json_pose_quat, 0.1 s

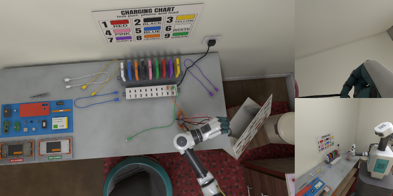R 269 -608 1086, -40 -83 -40, 42 -55 72, 0, tips 17 38 106, 20 47 107, 7 45 62, -10 43 56, -22 42 51. Base. Camera 368 -270 2091, 16 -6 -99, -41 -91 -1
{"arm": {"position": [0.269, -0.608, 1.086], "rotation": [0.467, 0.832, 0.089, -0.288], "gripper": 0.000, "thumb": [0.017, 0.038, 0.106], "index": [0.020, 0.047, 0.107], "middle": [0.007, 0.045, 0.062], "ring": [-0.010, 0.043, 0.056], "little": [-0.022, 0.042, 0.051]}, "base": [0.000, 0.000, 0.000]}

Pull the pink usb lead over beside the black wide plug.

{"arm": {"position": [0.259, -0.637, 1.117], "rotation": [0.510, 0.788, 0.074, -0.338], "thumb": [0.018, 0.043, 0.104], "index": [0.021, 0.042, 0.103], "middle": [0.007, 0.045, 0.063], "ring": [-0.011, 0.043, 0.055], "little": [-0.021, 0.041, 0.051]}}
